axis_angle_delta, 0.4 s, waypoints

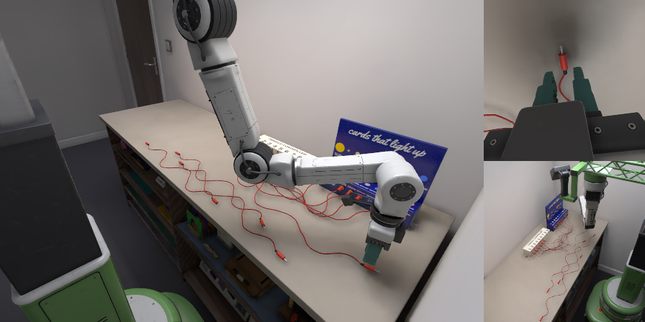R 505 -433 53, 0 0 -100, -95 -31 0, 25. Base. Camera -31 -548 576, 57 66 -50, 76 -65 0

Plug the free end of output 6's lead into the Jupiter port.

position: 0.1 0.0 -3.9; rotation: -0.75 -0.23 -0.62 3.8
base: 0.0 0.0 0.0
